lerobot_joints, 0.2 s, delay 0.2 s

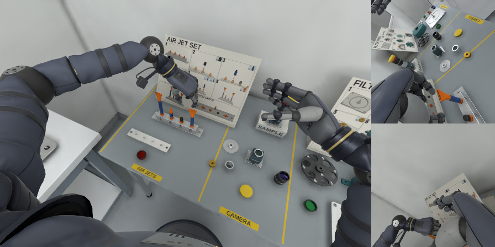R joints 4 18 4 140 -116 61 -109, 430 -86 1225, 8 100 -3, 99 -8 -6, 96, tips 15 -12 123, 21 106 124, 4 106 125, -13 107 122, -28 104 102. L joints 74 45 -79 90 107 -62 -66, 542 135 1029, 16 -4 -99, 17 99 -1, 24, tips 15 -20 125, 15 -74 126, 7 -43 74, -10 -40 66, -21 -39 59. Torso joints 799. Base. Head 16 54. Camera 121 20 1501, 56 16 -81, 27 -96 0
{"right_j1.pos": 4.1, "right_j2.pos": 17.7, "right_j3.pos": 4.0, "right_j4.pos": 140.4, "right_j5.pos": -116.1, "right_j6.pos": 61.1, "right_j7.pos": -109.0, "right_grip.pos": 100, "right_thumb_x.pos": 14.9, "right_thumb_y.pos": -12.0, "right_thumb_z.pos": 123.1, "right_index_x.pos": 21.1, "right_index_y.pos": 105.6, "right_index_z.pos": 124.2, "right_middle_x.pos": 3.9, "right_middle_y.pos": 106.3, "right_middle_z.pos": 125.3, "right_ring_x.pos": -12.5, "right_ring_y.pos": 106.7, "right_ring_z.pos": 121.6, "right_little_x.pos": -28.1, "right_little_y.pos": 104.4, "right_little_z.pos": 102.2, "left_j1.pos": 73.5, "left_j2.pos": 45.1, "left_j3.pos": -79.3, "left_j4.pos": 90.4, "left_j5.pos": 107.3, "left_j6.pos": -62.3, "left_j7.pos": -65.9, "left_grip.pos": 25, "left_thumb_x.pos": 14.6, "left_thumb_y.pos": -19.9, "left_thumb_z.pos": 124.8, "left_index_x.pos": 15.0, "left_index_y.pos": -73.7, "left_index_z.pos": 125.8, "left_middle_x.pos": 6.7, "left_middle_y.pos": -43.4, "left_middle_z.pos": 73.7, "left_ring_x.pos": -9.8, "left_ring_y.pos": -40.4, "left_ring_z.pos": 66.3, "left_little_x.pos": -21.1, "left_little_y.pos": -39.2, "left_little_z.pos": 59.4, "t1.pos": 799.0, "forward.pos": 0.0, "left.pos": 0.0, "turn_left.pos": 0.0, "pan.pos": 15.8, "tilt.pos": 54.1}

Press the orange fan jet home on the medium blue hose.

{"right_j1.pos": 4.1, "right_j2.pos": 17.7, "right_j3.pos": 4.0, "right_j4.pos": 140.4, "right_j5.pos": -116.0, "right_j6.pos": 61.1, "right_j7.pos": -109.0, "right_grip.pos": 100, "right_thumb_x.pos": 14.9, "right_thumb_y.pos": -12.0, "right_thumb_z.pos": 123.1, "right_index_x.pos": 21.1, "right_index_y.pos": 105.6, "right_index_z.pos": 124.2, "right_middle_x.pos": 3.9, "right_middle_y.pos": 106.3, "right_middle_z.pos": 125.3, "right_ring_x.pos": -12.6, "right_ring_y.pos": 106.7, "right_ring_z.pos": 121.6, "right_little_x.pos": -28.2, "right_little_y.pos": 104.3, "right_little_z.pos": 102.2, "left_j1.pos": 75.3, "left_j2.pos": 40.2, "left_j3.pos": -81.6, "left_j4.pos": 80.9, "left_j5.pos": 112.6, "left_j6.pos": -69.5, "left_j7.pos": -66.6, "left_grip.pos": 25, "left_thumb_x.pos": 15.0, "left_thumb_y.pos": -19.7, "left_thumb_z.pos": 124.8, "left_index_x.pos": 15.4, "left_index_y.pos": -73.4, "left_index_z.pos": 125.7, "left_middle_x.pos": 6.7, "left_middle_y.pos": -43.5, "left_middle_z.pos": 73.8, "left_ring_x.pos": -9.9, "left_ring_y.pos": -40.5, "left_ring_z.pos": 66.3, "left_little_x.pos": -21.3, "left_little_y.pos": -39.7, "left_little_z.pos": 59.1, "t1.pos": 798.9, "forward.pos": 0.1, "left.pos": 0.0, "turn_left.pos": 0.0, "pan.pos": 15.8, "tilt.pos": 54.1}
